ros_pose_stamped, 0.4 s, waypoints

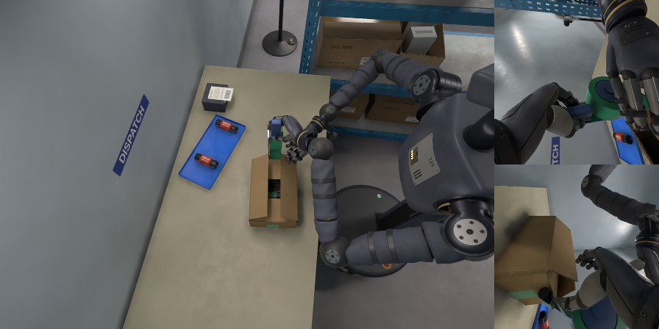R 495 -122 157, 83 29 -47, -8 91 42, 80, tips 15 -1 124, 21 94 125, 4 94 125, -13 95 122, -27 95 106. L 558 -136 282, 76 -9 -64, -2 99 -17, 16, tips 14 -30 124, 20 -61 125, 4 -62 125, -13 -56 121, -28 -59 110. Base. Camera 554 393 1164, 10 -41 -91, -99 -9 -7
right_pose: {position: {x: 0.4951, y: -0.1222, z: 0.1565}, orientation: {x: 0.066, y: 0.856, z: 0.207, w: 0.469}}
right_gripper: {position: 0.0803}
right_thumb: {thumb_x: 0.0147, thumb_y: -0.0009, thumb_z: 0.1244}
right_index: {index_x: 0.0208, index_y: 0.0944, index_z: 0.1250}
right_middle: {middle_x: 0.0042, middle_y: 0.0944, middle_z: 0.1251}
right_ring: {ring_x: -0.0126, ring_y: 0.0947, ring_z: 0.1217}
right_little: {little_x: -0.0272, little_y: 0.0953, little_z: 0.1063}
left_pose: {position: {x: 0.5580, y: -0.1365, z: 0.2822}, orientation: {x: -0.046, y: 0.906, z: -0.070, w: 0.416}}
left_gripper: {position: 0.0159}
left_thumb: {thumb_x: 0.0145, thumb_y: -0.0303, thumb_z: 0.1240}
left_index: {index_x: 0.0199, index_y: -0.0609, index_z: 0.1248}
left_middle: {middle_x: 0.0040, middle_y: -0.0615, middle_z: 0.1248}
left_ring: {ring_x: -0.0131, ring_y: -0.0562, ring_z: 0.1211}
left_little: {little_x: -0.0276, little_y: -0.0588, little_z: 0.1095}
base: {forward: 0.0000, left: 0.0000, turn_left: 0.000}

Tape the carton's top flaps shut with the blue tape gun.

right_pose: {position: {x: 0.5279, y: -0.1199, z: 0.1204}, orientation: {x: 0.066, y: 0.856, z: 0.207, w: 0.469}}
right_gripper: {position: 0.0807}
right_thumb: {thumb_x: 0.0148, thumb_y: -0.0008, thumb_z: 0.1244}
right_index: {index_x: 0.0215, index_y: 0.0949, index_z: 0.1257}
right_middle: {middle_x: 0.0042, middle_y: 0.0946, middle_z: 0.1251}
right_ring: {ring_x: -0.0126, ring_y: 0.0948, ring_z: 0.1217}
left_pose: {position: {x: 0.5564, y: -0.1337, z: 0.2831}, orientation: {x: -0.043, y: 0.907, z: -0.068, w: 0.414}}
left_gripper: {position: 0.0006}
left_thumb: {thumb_x: 0.0198, thumb_y: -0.0642, thumb_z: 0.1090}
left_index: {index_x: 0.0198, index_y: -0.0395, index_z: 0.1151}
left_middle: {middle_x: 0.0044, middle_y: -0.0508, middle_z: 0.1208}
left_ring: {ring_x: -0.0128, ring_y: -0.0542, ring_z: 0.1202}
left_little: {little_x: -0.0274, little_y: -0.0586, little_z: 0.1095}
